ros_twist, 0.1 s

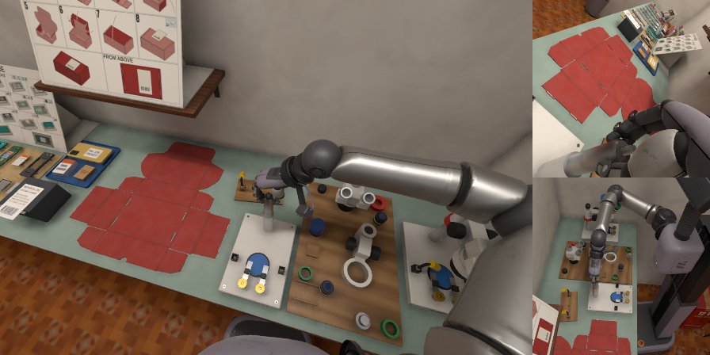R 405 24 201, 0 -1 -100, 27 96 -1, 18, tips 13 24 104, 20 54 105, 5 55 106, -8 34 52. Base. Camera 123 5 681, 59 5 -81, 8 -100 0

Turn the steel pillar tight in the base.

twist: {linear: {x: 0.004, y: 0.006, z: -0.001}, angular: {x: 0.01, y: -0.01, z: -1.80}}
gripper: {position: 0.003}
thumb: {thumb_x: 0.000, thumb_y: 0.000, thumb_z: 0.000}
index: {index_x: 0.000, index_y: 0.000, index_z: 0.000}
middle: {middle_x: 0.000, middle_y: 0.000, middle_z: 0.000}
ring: {ring_x: 0.000, ring_y: 0.000, ring_z: -0.010}
cmd_vel: {linear: {x: 0.000, y: 0.000}, angular: {z: 0.00}}
